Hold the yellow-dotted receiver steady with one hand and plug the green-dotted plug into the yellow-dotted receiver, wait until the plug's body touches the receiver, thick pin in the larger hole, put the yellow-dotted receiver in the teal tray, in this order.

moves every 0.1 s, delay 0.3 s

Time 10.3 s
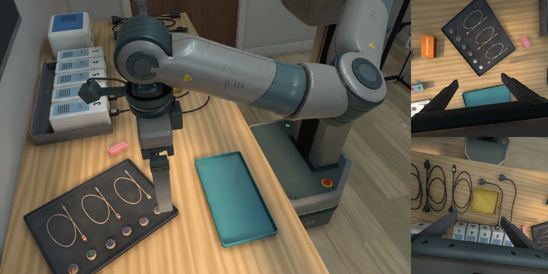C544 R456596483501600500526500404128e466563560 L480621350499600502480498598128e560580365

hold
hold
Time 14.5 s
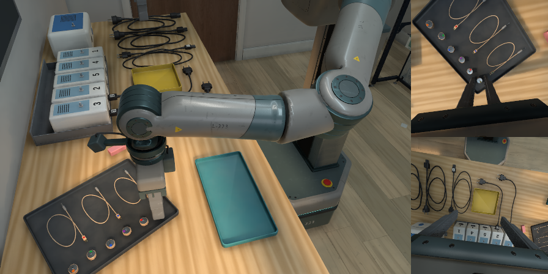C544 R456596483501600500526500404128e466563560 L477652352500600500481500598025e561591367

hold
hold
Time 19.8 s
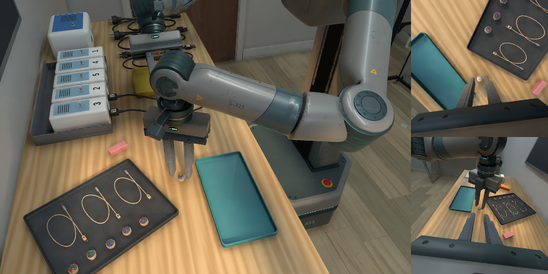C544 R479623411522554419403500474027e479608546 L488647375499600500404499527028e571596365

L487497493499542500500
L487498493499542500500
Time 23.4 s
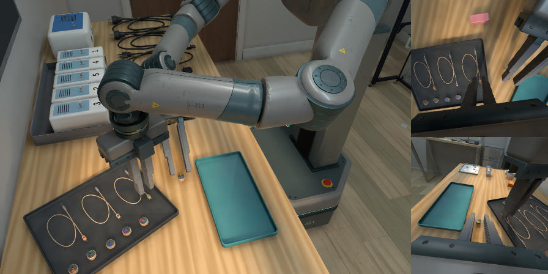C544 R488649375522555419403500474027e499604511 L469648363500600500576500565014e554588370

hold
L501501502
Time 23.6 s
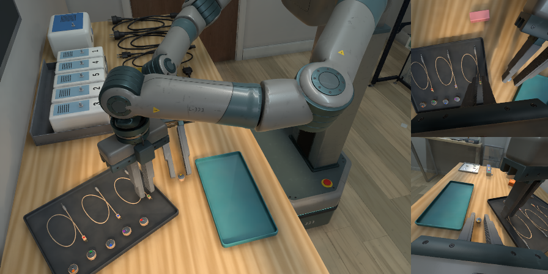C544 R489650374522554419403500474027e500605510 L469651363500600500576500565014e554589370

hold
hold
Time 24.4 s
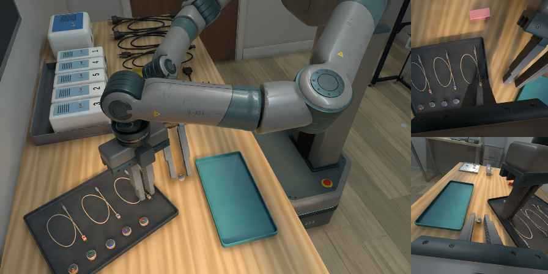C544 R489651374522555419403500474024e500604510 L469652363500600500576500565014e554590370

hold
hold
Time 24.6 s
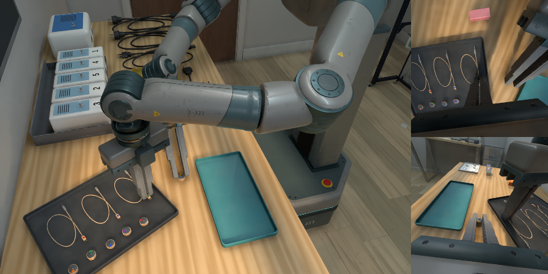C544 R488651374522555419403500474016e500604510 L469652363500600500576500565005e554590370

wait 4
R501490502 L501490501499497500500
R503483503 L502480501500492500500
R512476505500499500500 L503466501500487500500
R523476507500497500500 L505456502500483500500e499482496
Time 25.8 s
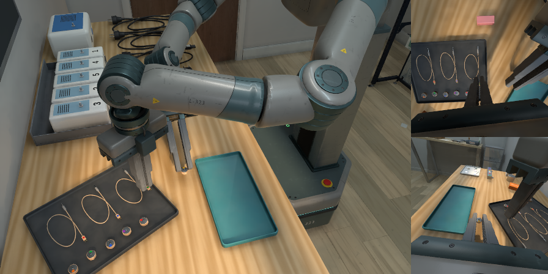C544 R493643375523555420404500473016e495602514 L470640363500600500564500577005e554584369

R529496509500496499500 L516455502500465500500e510463490
R522497507500497499500 L521472502501462500500e515476490
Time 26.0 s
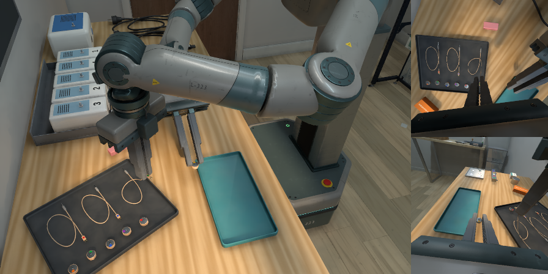C544 R501641377525555420405500470016e493603516 L471630363499600500550500587005e554579368

R513497504500498500500 L525487502501460500500e519489490
L527495501501459500500
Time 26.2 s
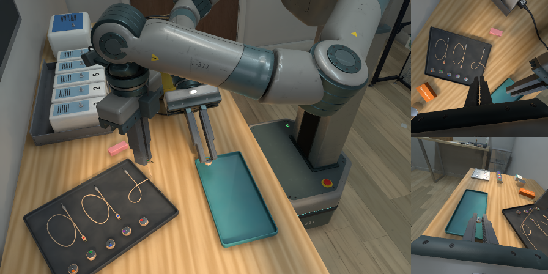C544 R507641379527554421405500468016e492603518 L472619363499600499532501595005e556572366

L527498502501460500500
L527499502501460499500
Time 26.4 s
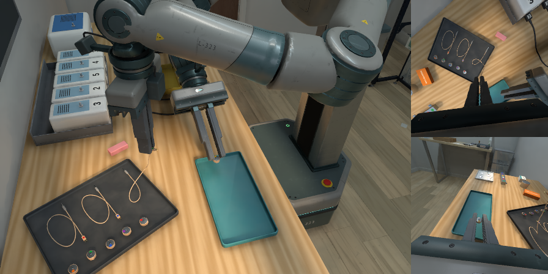C544 R511640380529554421406500466016e492603518 L476615363499600499508501600005e560569364

L527499502500460499500
L527500502500460499500
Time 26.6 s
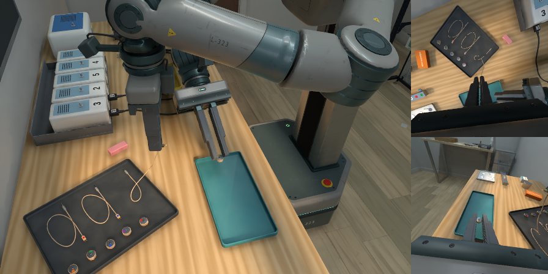C544 R511640380529554421406500465016e492603518 L481615363499600499483500599005e565569362

L528503502500460500500
L527506502501460500500
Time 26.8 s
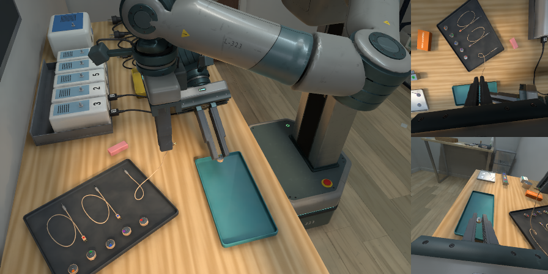C544 R511640380529554421406500465016e492603518 L486615363499600500459500591005e569570360

L528510502501459500500e527501493
L527513502500459500500
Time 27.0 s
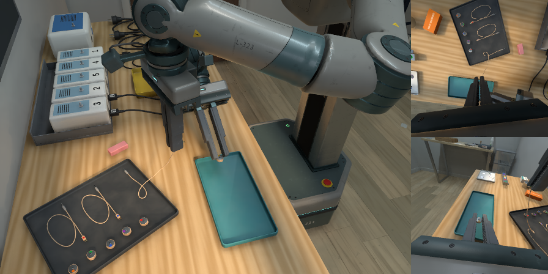C544 R511640380529554421406500465016e492603518 L490615364500600499438500579005e574570359

L527515502500460500500
L526515502500460500500
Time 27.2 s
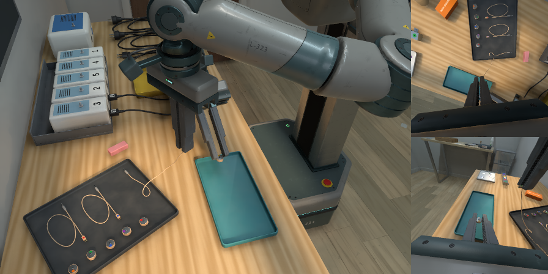C544 R511640380529554421406500465016e492603518 L495616364500600500421500561005e579571358

L527518502501461500500
L526523502500464500500
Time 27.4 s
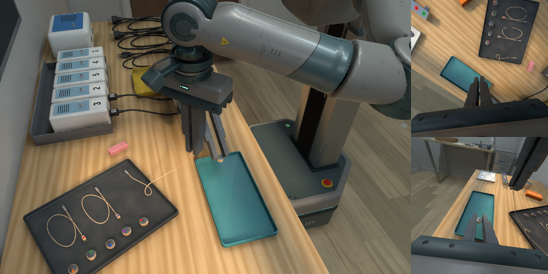C544 R511640380529554421406500465016e492603518 L500619364500600499408500539005e584571357

L525529502500469500500
L522533503500475500500
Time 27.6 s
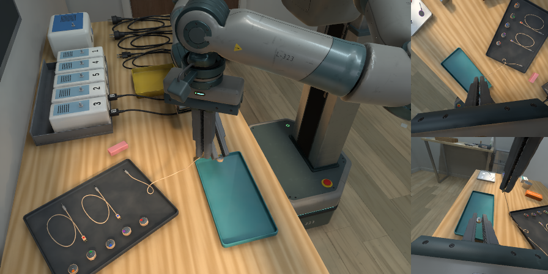C544 R511640380529554421406500465016e492603518 L504622364500600499401500515005e589572356

L518534504500481500500
L514531507500486500500
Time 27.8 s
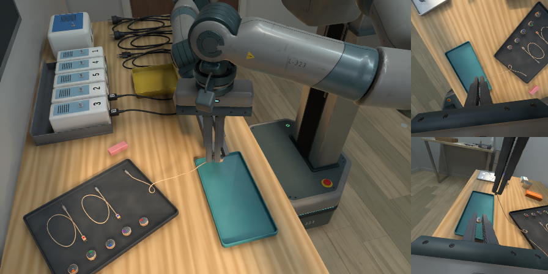C544 R511640380529554421406500465016e492603518 L509627364500600499400500493005e594572355

L508523511500490500500
L503516515500494501500
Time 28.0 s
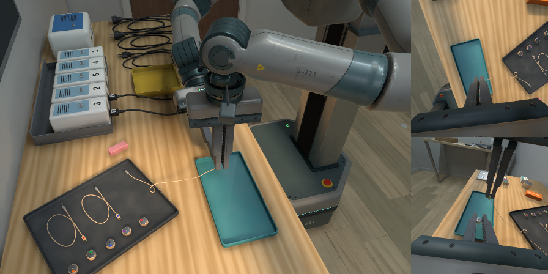C544 R511640380529554421406500465016e492603518 L513633365500600499402500478005e598573355

L499508515
L498503513
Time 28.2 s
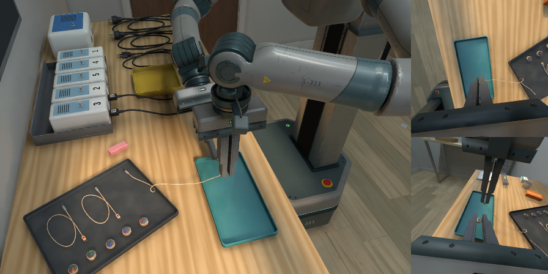C544 R511640380529554421406500465016e492603518 L515638365500600499404500472005e599574355

L498500508501500500500
hold
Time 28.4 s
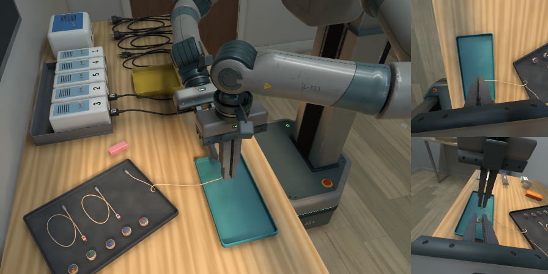C544 R511640380529554421406500465016e492603518 L515642368500600499406500467005e599575355

hold
hold
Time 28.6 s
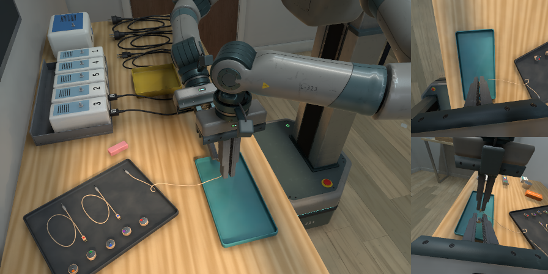C544 R511640380529554421406500465016e492603518 L515642370500600499406499467005e599575355

L501498501
hold
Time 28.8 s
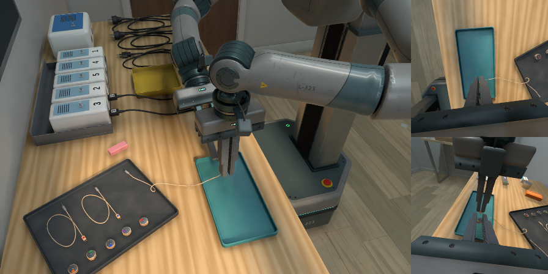C544 R511640380529554421406500465016e492603518 L514642371500600500406500467005e598575355

hold
hold
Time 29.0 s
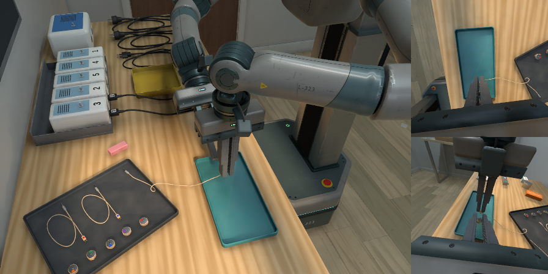C544 R511640380529554421406500465016e492603518 L514642371500600500406500467005e598575355

hold
hold
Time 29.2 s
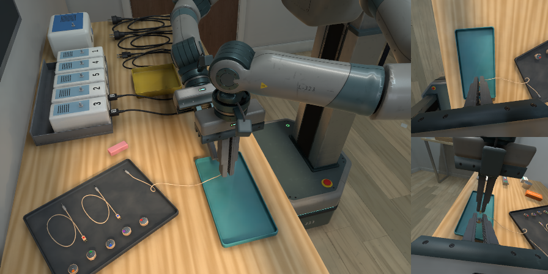C544 R511640380529554421406500465016e492603518 L514642371500600500406500467005e598575355

hold
hold
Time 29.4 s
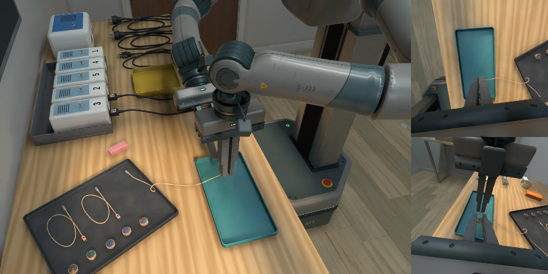C544 R511640380529554421406500465016e492603518 L514642371500600500406500467005e598575355

hold
L500499504
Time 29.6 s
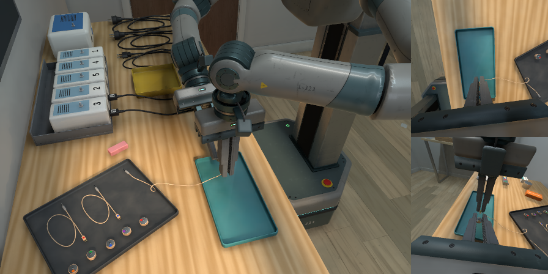C544 R511640380529554421406500465016e492603518 L514642371500600500406500467005e598575355

L500499506499500501500
L500500508
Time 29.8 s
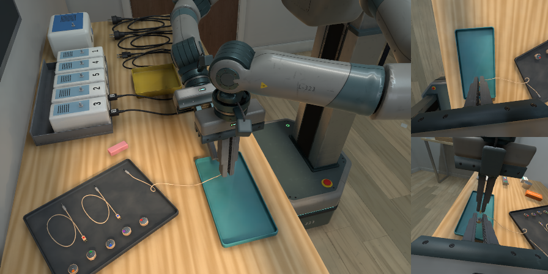C544 R511640380529554421406500465016e492603518 L514642371500600500406500467005e598575355

L500500507499501501500
L500500505
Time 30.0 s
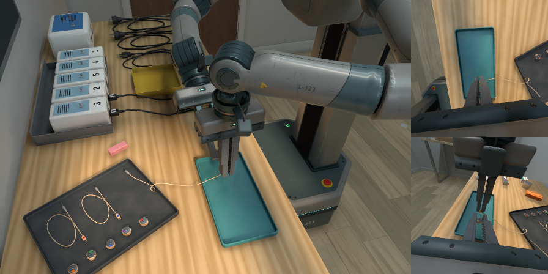C544 R511640380529554421406500465016e492603518 L514642371500600500406500467005e598575355

L500499503
L500499502500500501500
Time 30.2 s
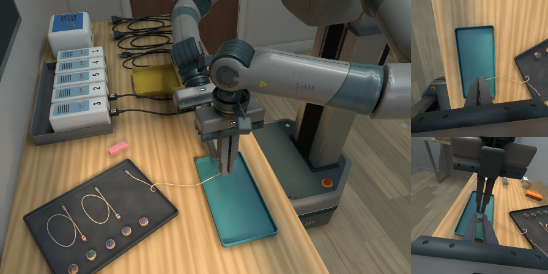C544 R511640380529554421406500465016e492603518 L514643372499600499406499467005e598575355

hold
hold
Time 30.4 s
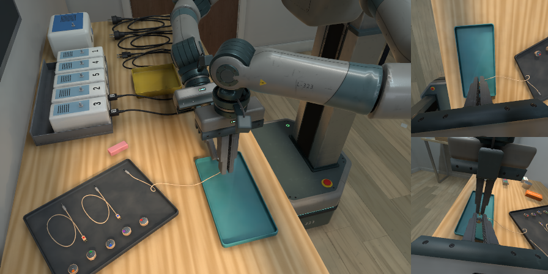C544 R511640380529554421406500465016e492603518 L514643373499600499405498467005e598575356

hold
hold
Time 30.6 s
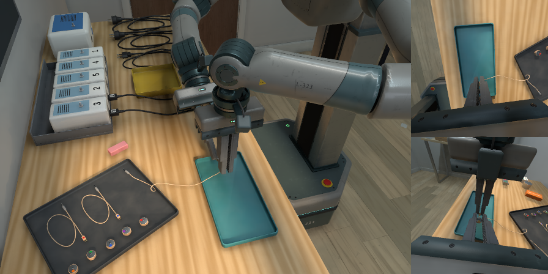C544 R511640380529554421406500465016e492603518 L514643373498600499405498467005e598575355

hold
hold
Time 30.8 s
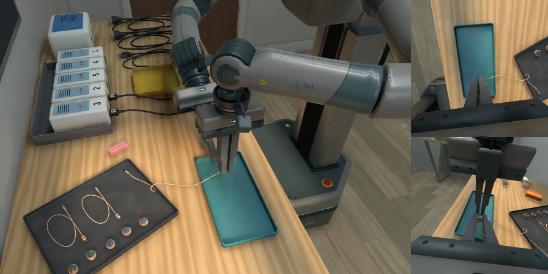C544 R511640380529554421406500465016e492603518 L514643373498600499406498467005e598575355

hold
hold
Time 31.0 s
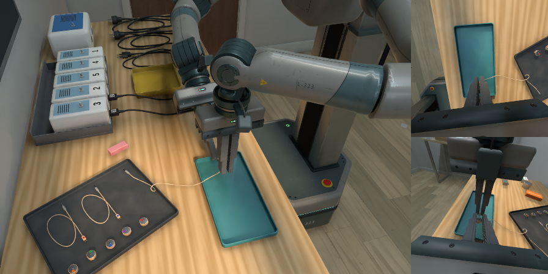C544 R511640380529554421406500465016e492603518 L514643373498600499406498467005e598575355

L501498502
L500498503
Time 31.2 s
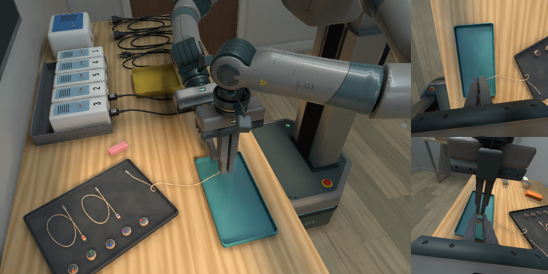C544 R511640380529554421406500465016e492603518 L514643373498600499406498467005e598575355

hold
hold
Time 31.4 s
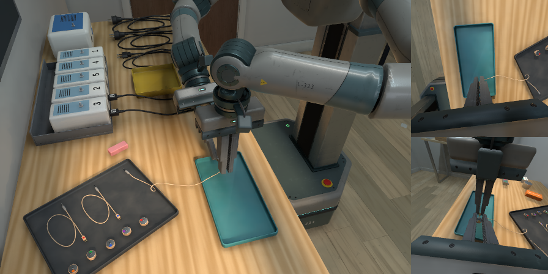C544 R511640380529554421406500465016e492603518 L514643373498600499406498467005e598575355

hold
L500499503
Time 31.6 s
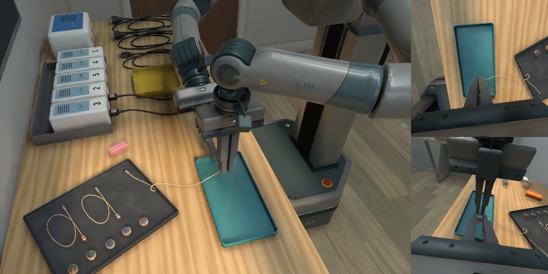C544 R511640380529554421406500465016e492603518 L514643373498600499406498467005e598575355

L500499505
hold
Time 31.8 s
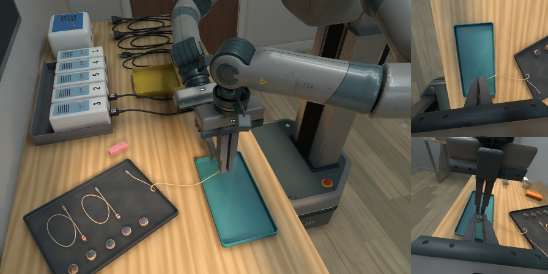C544 R511640380529554421406500465016e492603518 L514643373498600499406498467005e598575355

hold
hold
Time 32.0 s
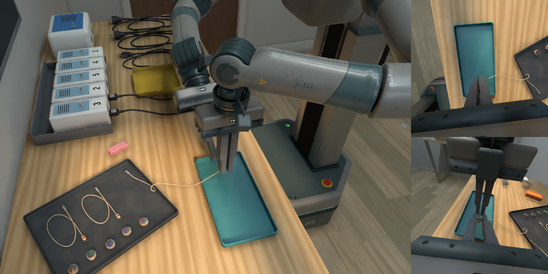C544 R511640380529555421406500465016e492603518 L514643374498600499406498467005e598576356

hold
hold
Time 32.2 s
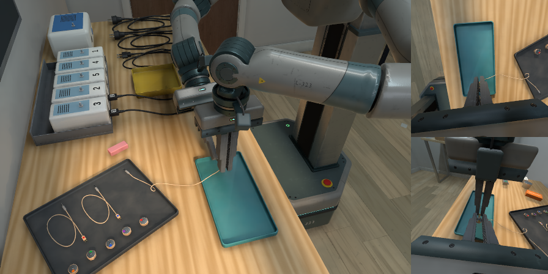C544 R511640380529555421406500465016e492603518 L514643374498600499406498467005e598576356

L500499502
hold
